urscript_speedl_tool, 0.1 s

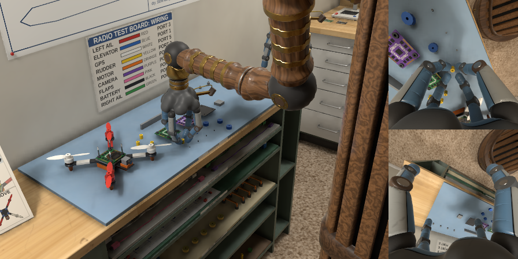R 324 537 1479, 0 100 0, -83 0 -55, 195, tips 0 -110 179, 109 0 179, 0 109 179, -109 0 179. L -64 699 1196, 0 100 0, 90 0 -44, 22, tips 0 20 179, 21 0 179, 0 -21 179, -21 0 179. Base. Camera 1598, -2 49 87, 100 3 0

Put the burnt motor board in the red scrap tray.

speedl(in_tool([0.000, 0.000, 0.000, 0.00, 0.00, 0.00]), a=5) # right
rq_move(0) # right
set_thumb([0.000, 0.000, 0.000]) # right
set_index([0.000, 0.000, 0.000]) # right
set_middle([0.000, 0.000, 0.000]) # right
set_ring([0.000, 0.000, 0.000]) # right
speedl(in_tool([0.001, 0.000, -0.125, 0.00, 0.00, 0.00]), a=5) # left
rq_move(227) # left
set_thumb([0.000, 0.000, 0.000]) # left
set_index([0.000, 0.000, 0.000]) # left
set_middle([0.000, 0.000, 0.000]) # left
set_ring([0.000, 0.000, 0.000]) # left
set_base([0.000, 0.000, 0.00])
